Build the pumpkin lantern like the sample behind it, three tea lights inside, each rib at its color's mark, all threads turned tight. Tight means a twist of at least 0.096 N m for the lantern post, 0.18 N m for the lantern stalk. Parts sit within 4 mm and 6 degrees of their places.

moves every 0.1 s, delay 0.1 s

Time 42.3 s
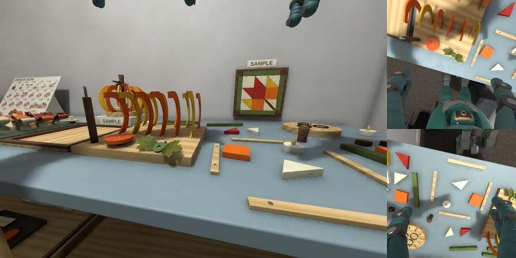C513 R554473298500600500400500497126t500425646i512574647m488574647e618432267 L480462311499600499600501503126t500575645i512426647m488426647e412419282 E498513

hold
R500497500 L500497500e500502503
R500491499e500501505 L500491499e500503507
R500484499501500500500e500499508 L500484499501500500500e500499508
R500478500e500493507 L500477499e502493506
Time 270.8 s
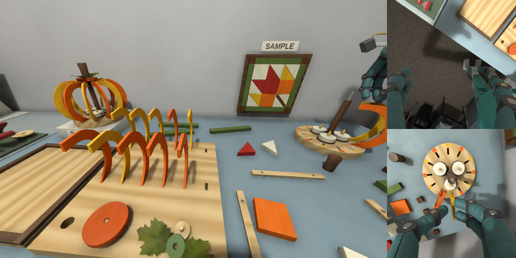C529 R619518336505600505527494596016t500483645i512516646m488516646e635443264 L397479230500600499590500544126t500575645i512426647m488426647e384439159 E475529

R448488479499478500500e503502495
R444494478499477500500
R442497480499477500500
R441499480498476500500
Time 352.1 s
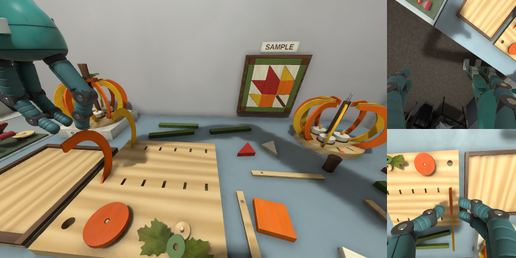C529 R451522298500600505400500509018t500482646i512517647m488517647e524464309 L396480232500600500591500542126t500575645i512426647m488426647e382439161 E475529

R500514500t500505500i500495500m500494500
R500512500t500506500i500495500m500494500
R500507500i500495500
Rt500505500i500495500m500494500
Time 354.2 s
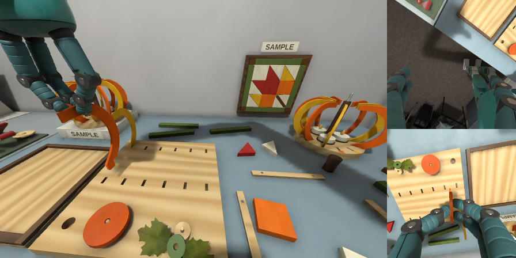C529 R462512300501600505405499531000t500491645i512508646m488508646e536458313 L396480232500600500591500542126t500575645i512426647m488426647e382439161 E475529

R559491508499536500500
R559494508500537500500
R559496508500537499500
R559498508500536499500
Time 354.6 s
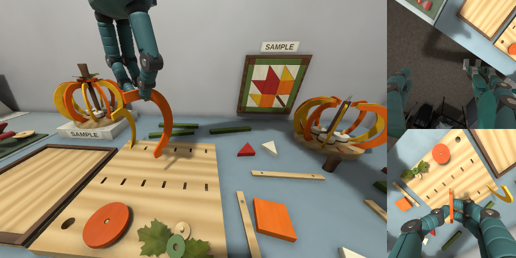C529 R484506302502600504434498575000t500491645i512508646m488508646e558453317 L393477232500600500590500543126t500575645i512426647m488426647e380436160 E475529

R559499509500536500500
R559500509500536500500e560491489
R558500509500536499500
R558500509500537499500
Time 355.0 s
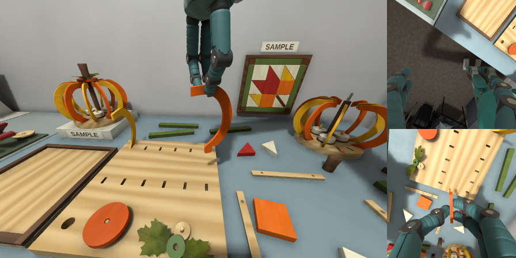C529 R511506306505600503482498598000t500491645i512508646m488508646e584450312 L393477232500600499590500543126t500575645i512426647m488426647e380437160 E475529

R558499509500537500500
R559500509500536500500
R559499509500535499500
R559499508500536499500
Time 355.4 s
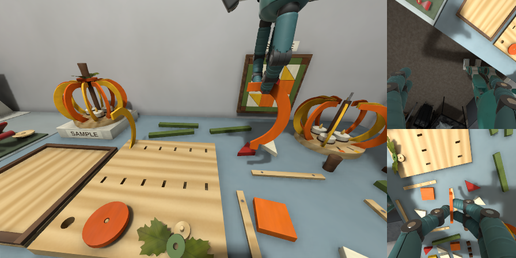C529 R539508310505600500536498593000t500491645i512508646m488508646e612448298 L397479230500600500590500544126t500575645i512426647m488426647e384439159 E475529

R558499507500536499500
R560498508500536499500
R560499509500536499500
R559501510500536499500
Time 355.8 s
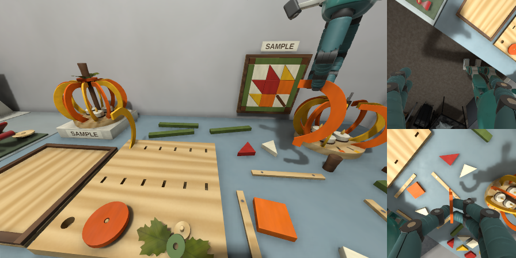C529 R565507313505600497579498561000t500491645i512508646m488508646e628442278 L397479231500600500590500544126t500575645i512426647m488426647e384439159 E475529

R558504513501536499500
R557507517501536499500
R556511520500536499500
R552515522500533499500e504501492
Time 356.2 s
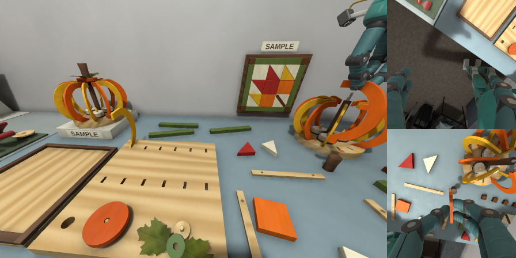C529 R588510317503600495600497508000t500491645i512508646m488508646e631438262 L394479232500600500591500542126t500575645i512426647m488426647e380439161 E475529

R546518522500529499500
R532519519501520499500
R519518513500512499500
R508511507
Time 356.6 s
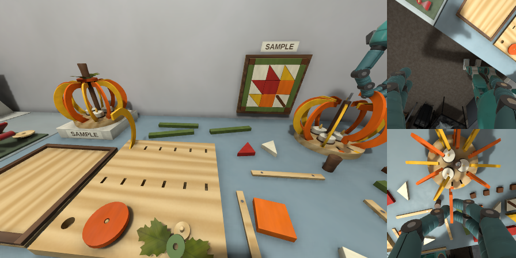C529 R606517328501600494596497473000t500491645i512508646m488508646e633440267 L397479231500600499590500544126t500575645i512426647m488426647e384439159 E475529

R502504503
hold
R500499500501500500500
hold
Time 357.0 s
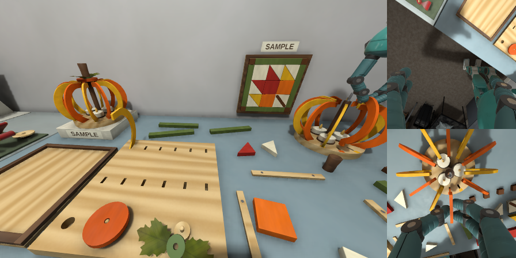C529 R608519330502600494595497470000t500491645i512508646m488508646e633440267 L397479230500600499590500544126t500575645i512426647m488426647e384439159 E475529

hold
R499505500
R499510500499500499500
R499511500
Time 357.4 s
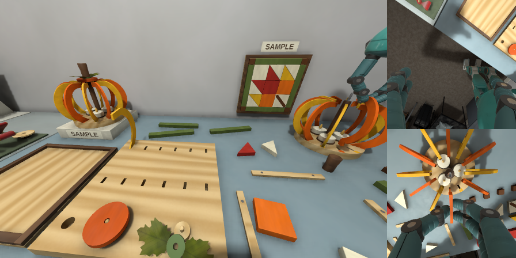C529 R608520330502600494595497470000t500491645i512508646m488508646e632440268 L397479230500600499590500544126t500575645i512426647m488426647e384439159 E475529

R500509501500500500500
hold
hold
hold
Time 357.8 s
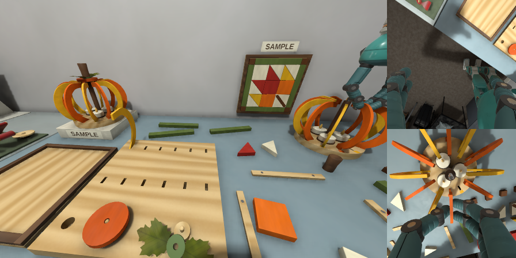C529 R608523330502600494595496470000t500491645i512508646m488508647e632441269 L397479230500600499590500544126t500575645i512426647m488426647e384439159 E475529

hold
hold
R500504500
R500508499
R500508499
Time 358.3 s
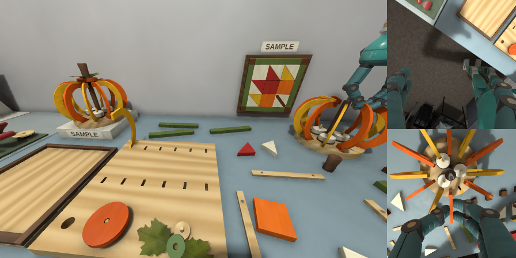C529 R608524330502600494595496470000t500491645i512508646m488508647e632441269 L397479230500600499590500544126t500575645i512426647m488426647e384439159 E475529

R500506500
hold
R500502500
hold
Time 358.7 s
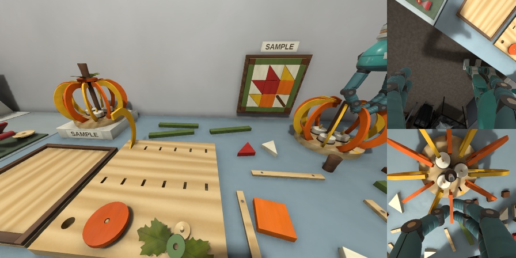C529 R607526330502600494595496470000t500491645i512508646m488508646e632441270 L397480230500600500590500544126t500575645i512426647m488426647e384439159 E475529

hold
hold
hold
hold
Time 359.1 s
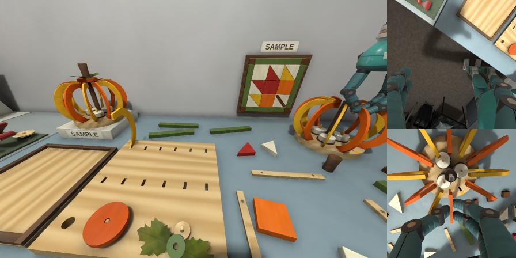C529 R607526327502600494595496468000t500491645i512508646m488508646e630441267 L394480232500600499591500542126t500575645i512426647m488426647e380439161 E475529

R500501500t500512494i500490495m500489495
R500500499t500505498i500496498m500496498
R501499499t500499500i500501500m500501500
R501496499500499500500t500498500i500502500m500502500
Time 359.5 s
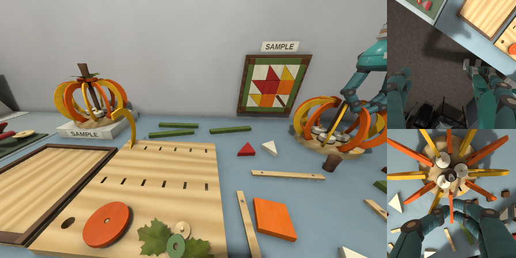C529 R607526327502600494595496468001t500491645i512509646m488508647e630441266 L394480232500600499591500542126t500575645i512426647m488426647e380439161 E475529

R495487500500496500500t500497500i500503500m500503500
R486478500500491500500t500496500i500504500m500504500
R470480500500481500500t500490500i500509500m500510500
R454486500500471500500t500492500
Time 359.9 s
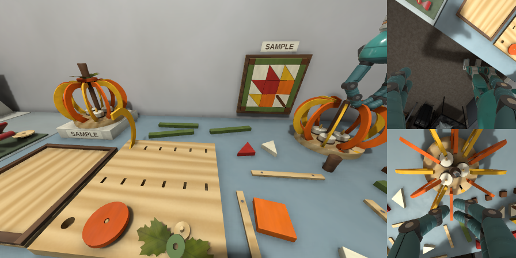C529 R604520329503600494598496480008t500487645i512512646m488512647e632440269 L397479230500600500590500544126t500575645i512426647m488426647e384439159 E475529

R445492500499466500500t500494500
R442496499499465500500i500503500
R442499499500464500500
R442499499500464501500
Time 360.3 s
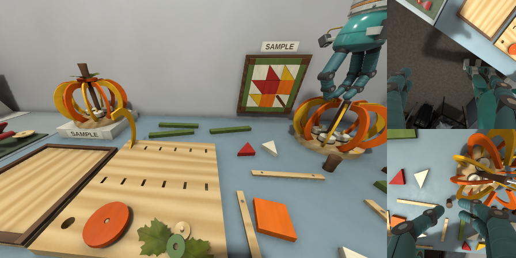C529 R580517329506600496595496531023t500479645i512519646m488520647e627445281 L397479231500600499590500544126t500575645i512426647m488426647e384439159 E475529

R443498499500464501500e477510535
R443497499500464500500
R443497499500465500500
R442499499500465500500
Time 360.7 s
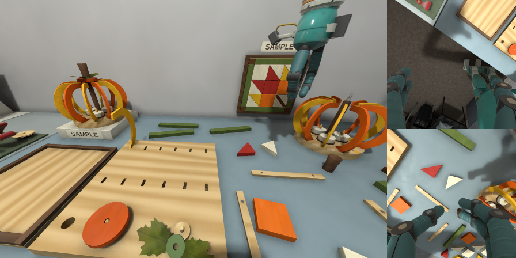C529 R555516328507600500565496576023t500479645i512520646m488520647e615450297 L397479230500600499590500544126t500575645i512426647m488426647e384439159 E475529

R442499499500464500500
R443498500500465500500
R443498500499465500500e455506526
R443499499500464500500
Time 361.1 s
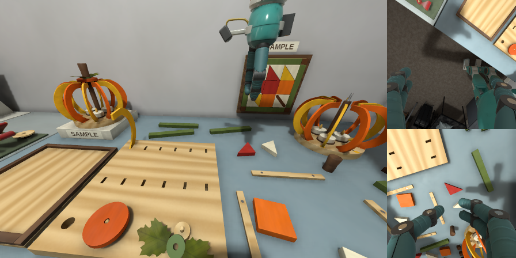C529 R530515328507600503517496598023t500479645i512520646m488520647e595454310 L397480230500600499590500544126t500575645i512426647m488426647e384439159 E475529

R444500499500464501500
R444500499500465501500
R443500499500464500500
R443500499500464500500
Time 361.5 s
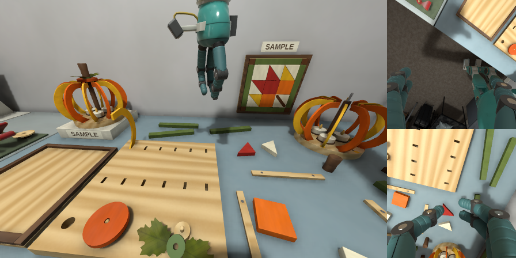C529 R505515328504600506463496593023t500479645i512520646m488520647e573458317 L397479231500600499590500544126t500575645i512426647m488426647e384439159 E475529

R443499500500465501500
R443499499500464501500e450501500
R443499499501464501500e449499496
R444500500501464500500
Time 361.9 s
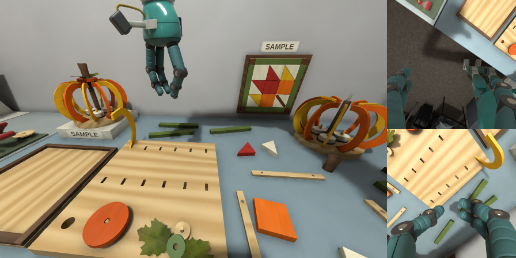C529 R480514327500600506421496561023t500479645i512520646m488520647e551459317 L397479231500600499590500544126t500575645i512426647m488426647e384439159 E475529

R446502500501465500500
R450506499500468501500
R463511499500476501500
R478515500501485501500
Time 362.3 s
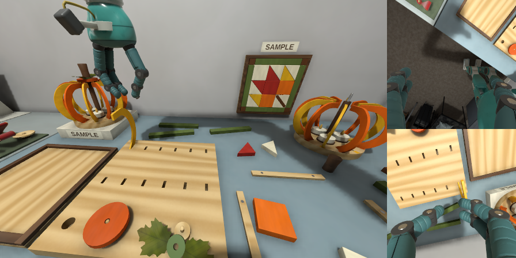C529 R455514327497600505402496517023t500479645i512520646m488520647e528459312 L393477232500600499590500543126t500575645i512426647m488426647e380436160 E475529

R491511501
hold
R500500500500500500500
hold
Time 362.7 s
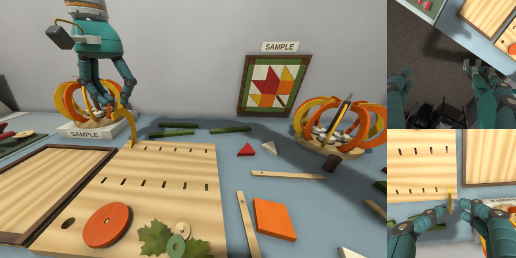C529 R451517328496600506400495508023t500479645i512520646m488520647e526461311 L393477232500600499590500543126t500575645i512426647m488426647e380436160 E475529

hold
R500507500t500504500i500496500m500495500
R500513500500499500500t500505500i500495500
R500516499m500494500
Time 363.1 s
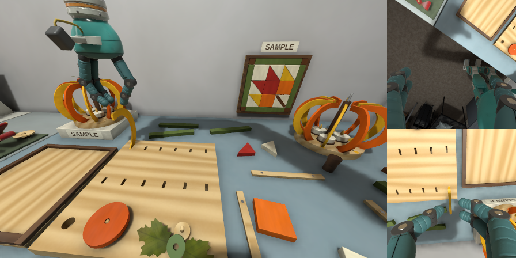C529 R451519328496600506400495508020t500481645i512518646m488518647e526462311 L393477232500600500590500543126t500575645i512426647m488426647e380436160 E475529

R500512500t500505500i500495500m500494500
R500507500t500505500i500495500m500494500
Rt500505500i500495500m500494500
Rt500505500i500495500m500494500
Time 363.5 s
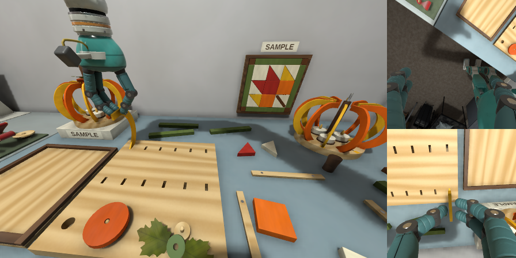C529 R451523328496600506400496507008t500487645i512512647m488511647e526464311 L393477232500600499590500543126t500575645i512426647m488426647e380436160 E475529

Rt500505500i500495500m500494500
Rt500501500i500495500
Rt500503498i500498499m500496498
R500496500t500510495i500494497m500492496
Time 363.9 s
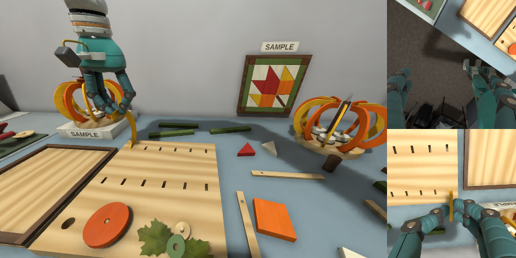C529 R451523328496600506400495507002t500489646i512509647m488507648e526464311 L393477232500600500590500543126t500575645i512426647m488426647e380436160 E475529

R500491500t500516492i500490495m500489494
R500484500t500517492i500489495m500488494
R500483500i500488495m500488494
R500488500
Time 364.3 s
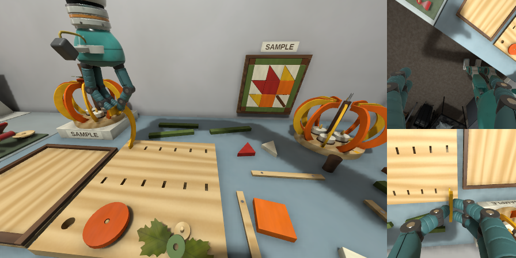C529 R451519328496600506400495507000t500491645i512508646m488507647e526461311 L393477232500600499590500543126t500575645i512426647m488426647e380436160 E475529

hold
hold
hold
R508490499500504500500e509490503
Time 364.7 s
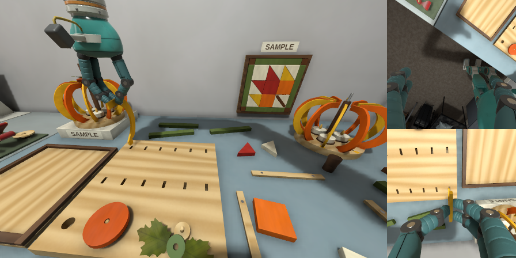C529 R451517328496600506400495507000t500491645i512508646m488507647e526461311 L393477232500600499590500543126t500575645i512426647m488426647e380436160 E475529

R519480498500509500500
R536477496500516500500
R550482493500523500500
R559487492500527501500
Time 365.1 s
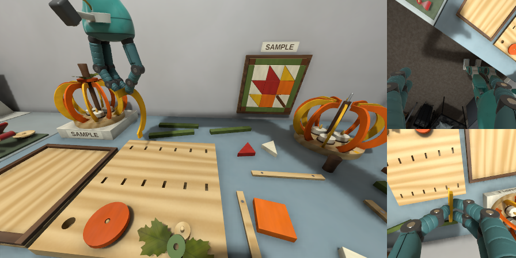C529 R468511326497600508405495530000t500491645i512508646m488507647e543458315 L396480233500600500591500542126t500575645i512426647m488426647e383439161 E475529

R563490491499528500500
R564493491499529500500e559491502
R565496490499529500500e560490497
R564498490499529499500
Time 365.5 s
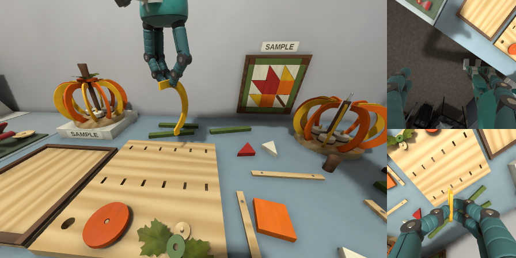C529 R493505322500600508426494567000t500491645i512508646m488507647e567452316 L393477232500600500590500543126t500575645i512426647m488426647e380436160 E475529

R564500491499529499500
R565500492500530500500
R565501492500530500500
R565501492500530499500
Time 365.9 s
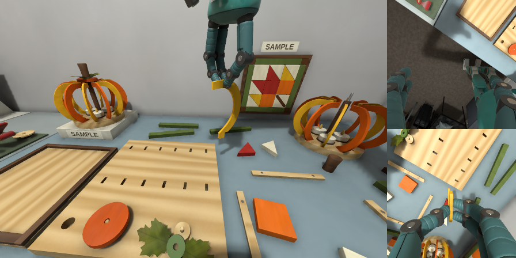C529 R524508318503600508461494592000t500491645i512508646m488507647e596451309 L397480230500600500590500544126t500575645i512426647m488426647e385439159 E475529

R564501493499530499500
R563500493499529500500
R564500492500529500500
R564499491500529499500
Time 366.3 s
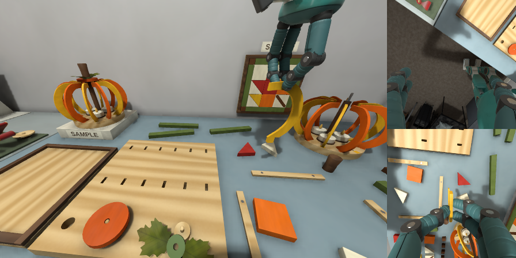C529 R552508314506600506504494600000t500491645i512508646m488507647e619446291 L397480231500600500590500544126t500575645i512426647m488426647e385439159 E475529

R563499490500528499500
R564499489500528499500
R563499489500527500500e523484438
R564501493500529500500e516488443
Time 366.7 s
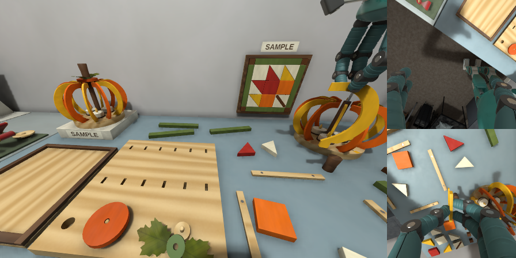C529 R576505309508600502546494589000t500491645i512508646m488507647e630436263 L393477232500600500590500543126t500575645i512426647m488426647e380436160 E475529

R563503499500531500500e509490454
R561506510500534499500e503493474
R555509523500534499500e500498496
R544515535500533499500
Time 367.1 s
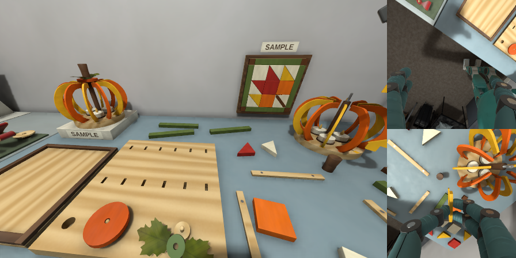C529 R605510313508600498583495555000t500491645i512508646m488507647e635436251 L396480232500600500591500542126t500575645i512426647m488426647e382439161 E475529

R533519540500529499500
R519520534500520499500
R508518523500511499500
R502511512501505499500
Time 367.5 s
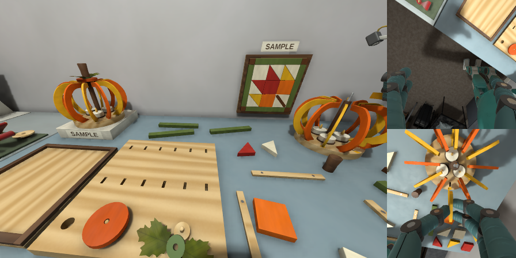C529 R615518328507600495596495527000t500491645i512508646m488507647e634439263 L397480230500600499590500544126t500575645i512426647m488426647e384439159 E475529

R500504504
hold
R499500500
hold
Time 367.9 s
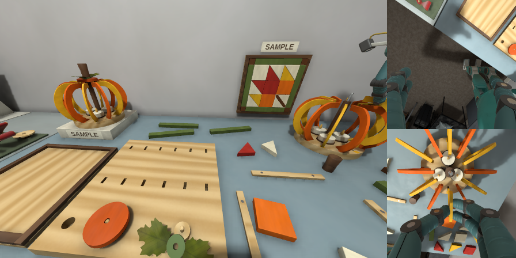C529 R614519326508600496597494524000t500491645i512508646m488507647e631439262 L394480232500600499591500542126t500575645i512426647m488426647e380439161 E475529

hold
R499499501
hold
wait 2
R500505500
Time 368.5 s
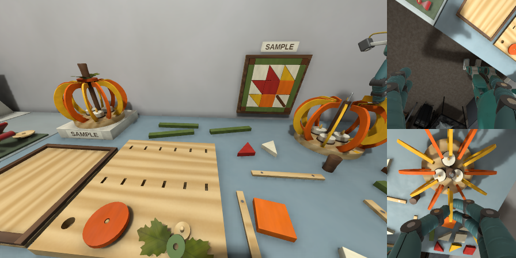C529 R615519329508600496596494526000t500491645i512508646m488507647e633439265 L397480231500600499590500544126t500575645i512426647m488426647e384439159 E475529

R500509499
R500510499
R500508500
R500505500
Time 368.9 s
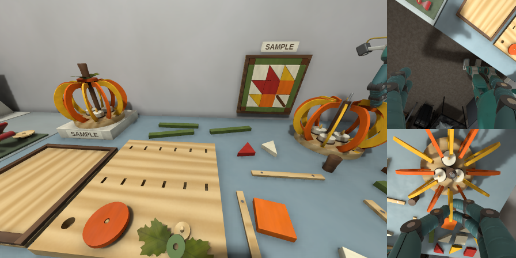C529 R615522329508600496596494526000t500491645i512508646m488507647e633440266 L397480231500600499590500544126t500575645i512426647m488426647e384439159 E475529

hold
hold
hold
hold
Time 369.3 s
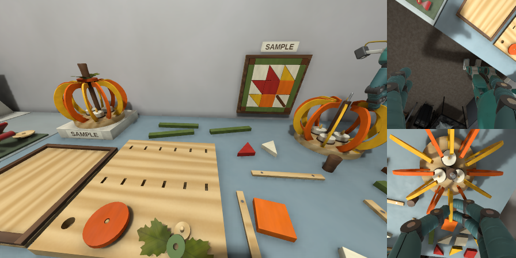C529 R615523329508600496596494526000t500491645i512508646m488507647e633440266 L397480230500600499590500544126t500575645i512426647m488426647e384439159 E475529

hold
R501500500
Ri500488494
hold
hold
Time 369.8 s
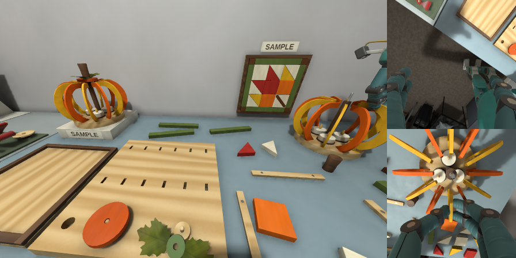C529 R615523329508600496596494526000t500491645i512508646m488507647e633440266 L397480230500600499590500544126t500575645i512426647m488426647e384439159 E475529

R500504500
R500507500
R500508499
R500506500
